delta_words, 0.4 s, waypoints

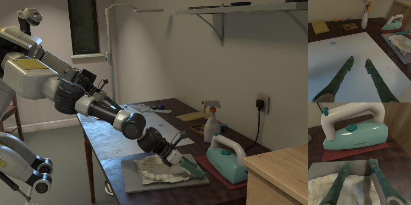R 154 607 1141, 74 64 21, 27 0 -96, 66. L -207 497 1629, 78 60 -17, -21 0 -98, 40. Camera 1379, -1 27 96, 100 3 0

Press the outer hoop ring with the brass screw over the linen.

R left 4 down 9 near 16 ccw 2 close 1 L right 0
